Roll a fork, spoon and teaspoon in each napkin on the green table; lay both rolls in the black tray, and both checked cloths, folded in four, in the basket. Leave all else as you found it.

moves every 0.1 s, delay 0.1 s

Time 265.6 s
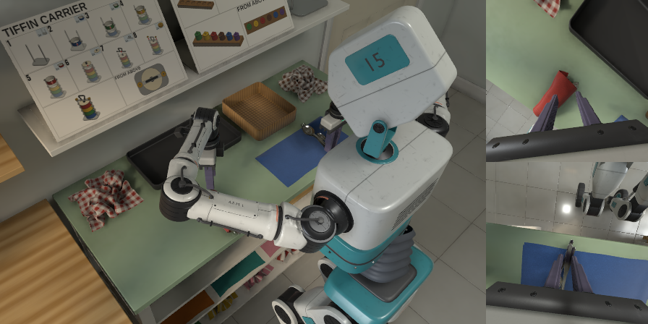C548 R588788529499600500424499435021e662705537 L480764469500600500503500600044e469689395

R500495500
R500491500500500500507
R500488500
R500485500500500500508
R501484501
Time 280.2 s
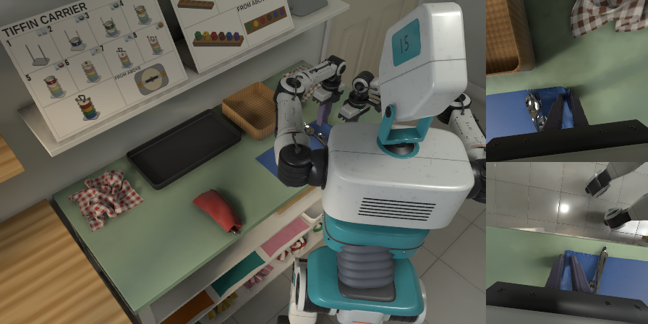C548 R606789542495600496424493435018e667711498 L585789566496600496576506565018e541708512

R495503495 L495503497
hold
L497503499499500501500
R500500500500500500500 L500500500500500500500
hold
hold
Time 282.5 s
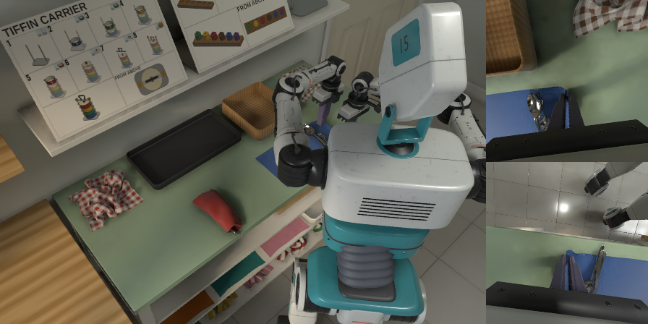C548 R604789541494600496424493435007e667711498 L584789565495600496576506565008e540708512

hold
L500502501500500500490
hold
hold
hold
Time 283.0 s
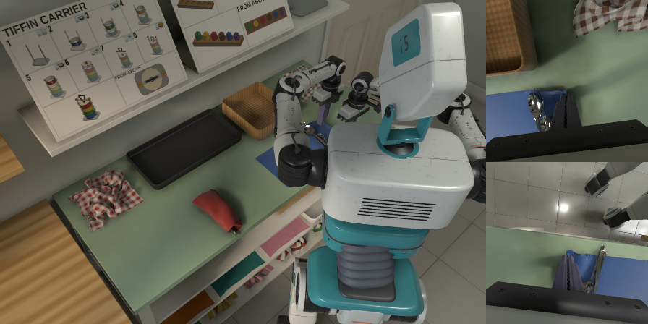C548 R604789541494600496424493435002e667711498 L584789565495600496576507565002e540708512

hold
hold
hold
hold
hold
hold
hold
L500502500500500500500
hold
hold
hold
hold
hold
hold
hold
hold
hold
R500501500
hold
R499502500
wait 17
R500501500
hold
R499502500
hold
hold
hold
hold
hold
R500501500
hold
hold
R499502500
hold
hold
hold
R499500499 L500500500
R499498499 L500498500
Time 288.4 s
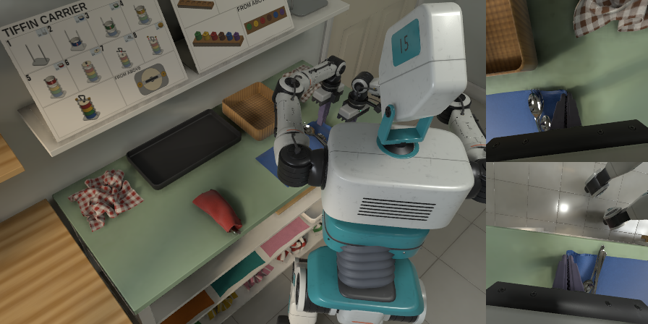C548 R604789541494600496424493435002e667711498 L584789565495600496576507565002e540708512

R498494499 L499495499
R497490498500499499500 L498492498
R496488497500499498500 L497490497500500499500
R496489497501500498500 L496490496
R495489496502500498500 L496491496501500498500
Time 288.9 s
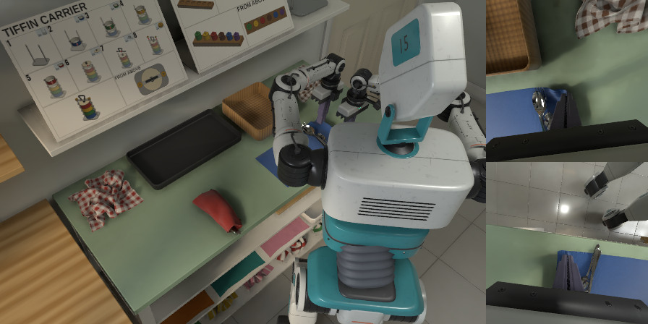C548 R603785540496600496424494435002e666709498 L583785564495600496576506565002e538706512

R495489495502500497500 L496491496502500498500
R494490495502500497500 L495491496502500497500
R493492495502500497500 L495492496502500497500
R493493494502500497500 L494493495502500497500
R493493493502500498500 L494493494502500497500
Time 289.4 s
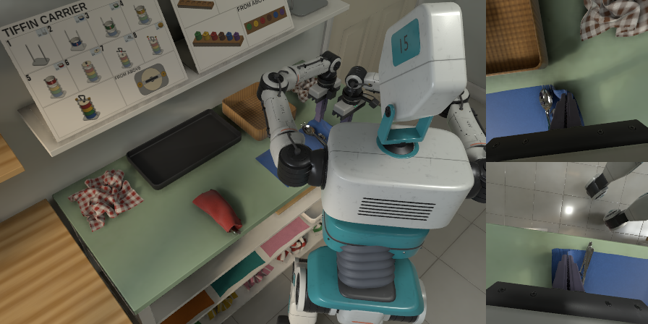C548 R600779537501600500424501435002e663705498 L581781562500600500576500565002e528703511

R492493493502500498500 L493494494502500497500
R492494493502500498500 L493495494502500497500
R491496493502500498500 L493495494502500497500
R491497492502500497500 L493496494503500497500
R491498492502500497500 L492497494503500497500
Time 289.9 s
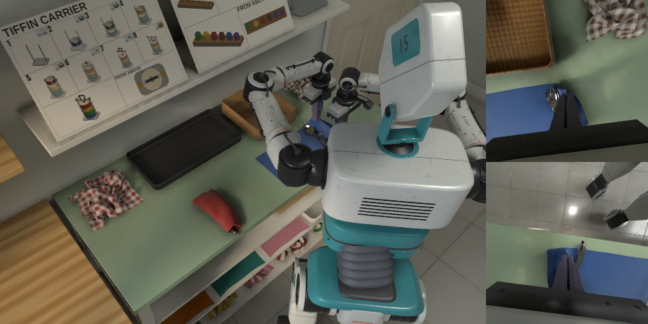C548 R595776534505600504424507435002e660702498 L577777559506600505576493565002e517701508

R491500492502500498500 L492498494503500496500e480495492
R491501492502500498500 L493499494503500496500e480495491
R491501492502500497500 L493500493503500496500e480501491
R491502492502500497500 L492501493503500496500e478503489
R491504493502500498500 L492502494503500496500
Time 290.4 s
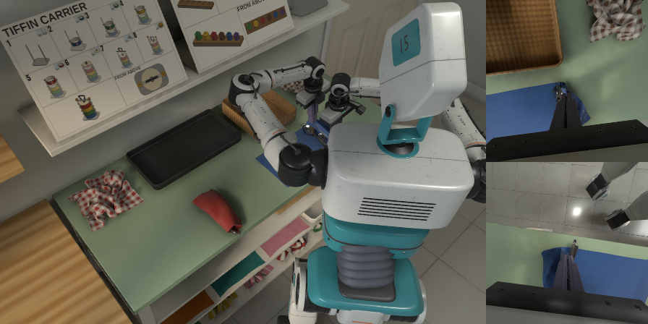C548 R590776529511599508425513435002e654700498 L573777555513599511575483564002e506699504

R491505493502500499500 L493502494503500496500
R492506493502500499500 L493503494503500496500
R492507492501500498500 L493504493503500496500
R492507493501500498500 L493505494503500496500
R492508494502500498500 L493505494503500497500
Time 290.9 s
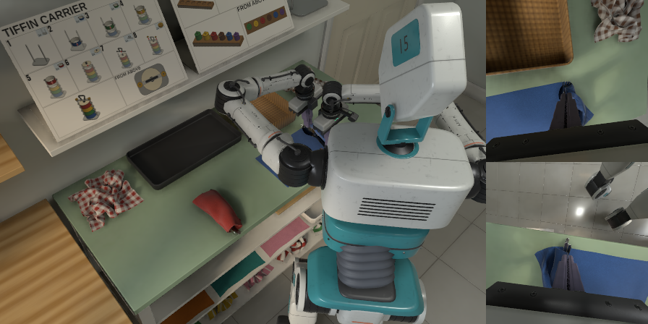C548 R585779525514598511425518436002e648701498 L569778552520596517573474563002e496701498

R493508494 L493506494503500497500
R494508494501500499500 L494506494502500497500
R495508495501500499500 L495505495502500497500
R495506496501500499500 L496503497
R497504498 L498502498501500499500
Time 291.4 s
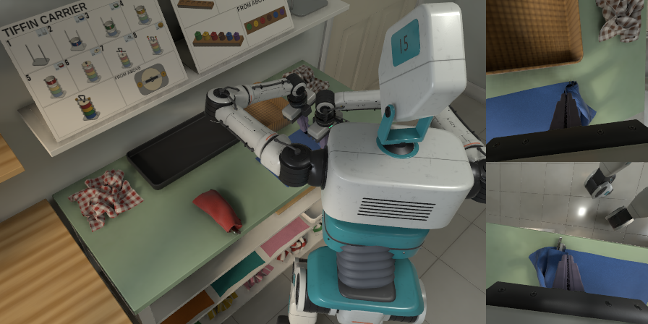C548 R582784522516598514426522437002e643703497 L565781549525594522572467561002e488704492

R499502499 L499501499
hold
hold
hold
hold
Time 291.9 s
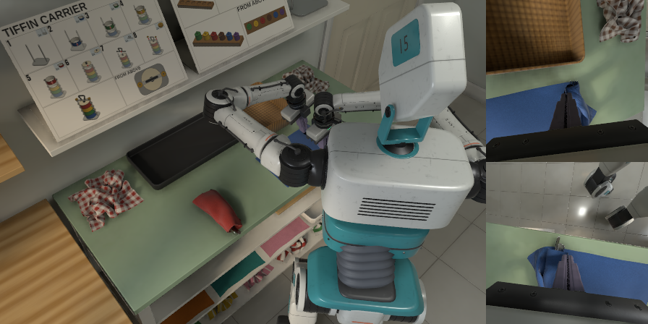C548 R581784522517598514426522437002e642703497 L565781548526594522571466561002e487704491

R500500500500500499505 L499500500500500500510
R499500499500500499512 L499500499500500500512
R497500498500500500500 L497500498
R496501497500500501510 L496500497500500500507
R494501495498500503500 L494500495
R493499494497500504505 L493500493500500500503
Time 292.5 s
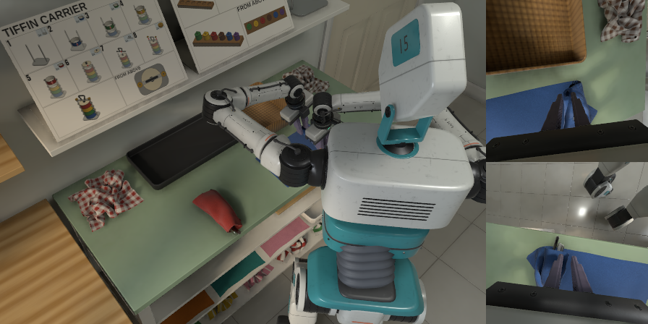C548 R580784521517598514426522437020e641704496 L564781548526594522571466561021e486704490

R493496494496500505500 L492499492
R493493494494500506504 L491497492499500501503
R495489495493500507500 L490493492497500504500
R498485496494500507507 L490489493495500506503
R504481498495500506500 L491486493493500508500
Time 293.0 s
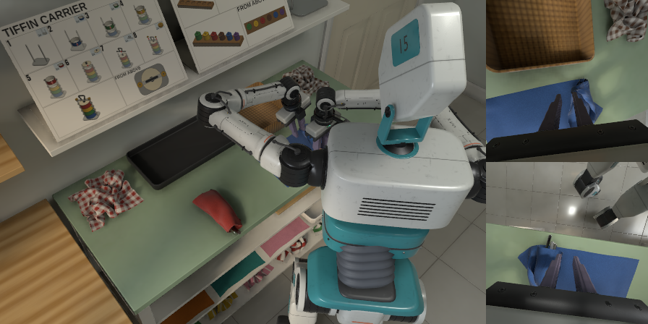C548 R577781518507600505424508435029e645704497 L559780543524595520572469562027e483703487

R509480500497499504507 L490485494491500510500
R513481501498500502500 L490485495490500512500e517485515
R515483501 L490486495490500511500e519483515
R513487501 L492489496492500509500e516489512
R508492501 L495493498495500506500
